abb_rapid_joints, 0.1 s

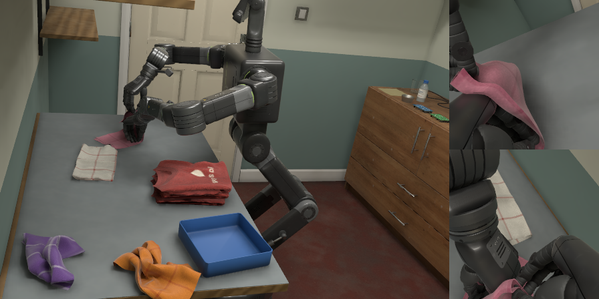R joints 82 38 -77 120 57 -77 52, 438 -53 130, -3 -1 -100, 86 50 -3, 0, tips 17 42 122, 21 57 125, 4 57 125, -12 53 122, -28 54 110. L joints 82 32 -100 106 64 -36 26, 426 -27 20, -5 -13 -99, -51 86 -9, 0, tips 14 -45 123, 24 -48 125, 4 -48 125, -13 -47 122, -27 -49 110. Torso joints 274. Base. Camera 586 1742 784, -26 -88 -40, -96 23 13
T_ROB_R: MoveAbsJ [81.5,37.6,-77.3,120.2,57.4,-76.8,51.8], vmax, fine, tool0;
T_ROB_R: g_MoveTo 0.0;
T_ROB_R: Set_thumb [16.6,42.0,122.2];
T_ROB_R: Set_index [20.7,56.9,124.7];
T_ROB_R: Set_middle [4.1,56.6,125.3];
T_ROB_R: Set_ring [-12.1,52.7,121.6];
T_ROB_R: Set_little [-27.8,54.5,109.5];
T_ROB_L: MoveAbsJ [81.7,31.7,-99.8,106.5,64.0,-36.4,26.3], vmax, fine, tool0;
T_ROB_L: g_MoveTo 0.0;
T_ROB_L: Set_thumb [14.5,-44.6,123.2];
T_ROB_L: Set_index [23.9,-48.4,125.1];
T_ROB_L: Set_middle [3.7,-47.8,125.1];
T_ROB_L: Set_ring [-12.6,-46.8,122.0];
T_ROB_L: Set_little [-27.2,-49.1,109.6];
Set_torso [274.0];
Set_base [0.0,0.0,0.0];

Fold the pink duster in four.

T_ROB_R: MoveAbsJ [81.5,37.5,-77.3,120.3,57.2,-77.1,52.3], vmax, fine, tool0;
T_ROB_R: g_MoveTo 0.1;
T_ROB_R: Set_thumb [16.6,49.6,119.3];
T_ROB_R: Set_index [20.4,51.3,122.7];
T_ROB_R: Set_middle [4.2,53.3,123.7];
T_ROB_R: Set_ring [-12.1,52.6,121.6];
T_ROB_R: Set_little [-27.7,54.5,109.5];
T_ROB_L: MoveAbsJ [83.1,36.2,-99.6,110.4,65.7,-36.9,24.8], vmax, fine, tool0;
T_ROB_L: Set_thumb [17.6,-62.4,115.2];
T_ROB_L: Set_index [19.9,-36.9,119.8];
T_ROB_L: Set_middle [4.6,-42.6,122.0];
T_ROB_L: Set_ring [-12.6,-46.7,122.0];
T_ROB_L: Set_little [-27.1,-49.1,109.5];
Set_base [0.0,0.2,0.0];
